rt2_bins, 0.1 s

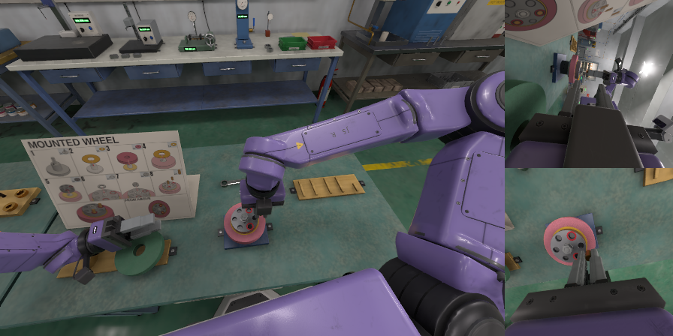R 321 -92 147, 1 -1 -100, -17 -99 1, 11. L 371 195 127, 10 -100 0, 0 0 100, 32. Base. Head -14 50. Camera 124 -19 583, 62 -16 -77, -25 -97 0

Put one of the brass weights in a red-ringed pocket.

0 125 134 123 128 128 131 235 128 128 128 128 128 128 169 128 128 128 128 128
